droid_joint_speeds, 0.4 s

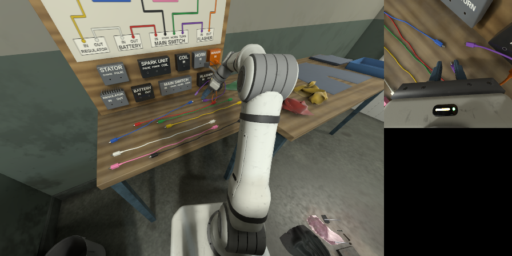R joints 9 26 82 34 70 -92, 661 26 868, 16 50 -85, 95 -30 0, 29. Torso joints 221. Base. Camera 5 144 1255, 71 -5 -70, -7 -100 0

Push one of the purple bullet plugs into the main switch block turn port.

[0.05, 0.14, -0.09, 0.00, 0.04, -0.17, 0.73, 0.000, 0.000, 0.000, 0.000]
